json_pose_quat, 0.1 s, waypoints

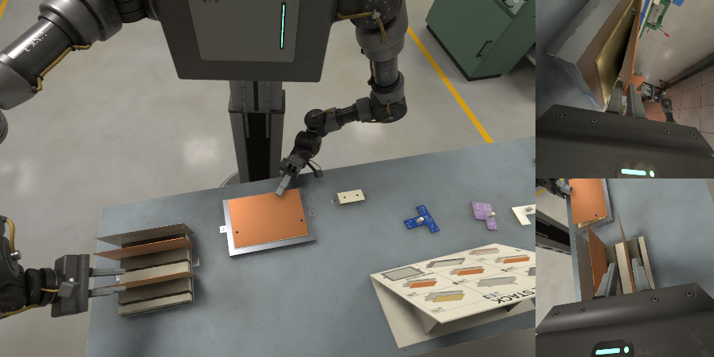R 582 -277 1026, -25 58 -78, 96 22 -15, 26. L 268 89 877, 87 -46 -15, 20 4 98, 9. Base. Camera 711 63 1717, -51 -1 -86, -3 100 0
{"right": {"position": [0.582, -0.277, 1.026], "rotation": [0.300, -0.609, -0.720, -0.146], "gripper": 0.026}, "left": {"position": [0.268, 0.089, 0.877], "rotation": [0.578, 0.624, 0.433, 0.298], "gripper": 0.009}, "base": [0.000, 0.000, 0.000]}

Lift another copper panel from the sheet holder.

{"right": {"position": [0.578, -0.278, 0.995]}, "left": {"position": [0.268, 0.089, 0.876], "rotation": [0.579, 0.624, 0.431, 0.300], "gripper": 0.031}, "base": [0.000, 0.000, 0.001]}
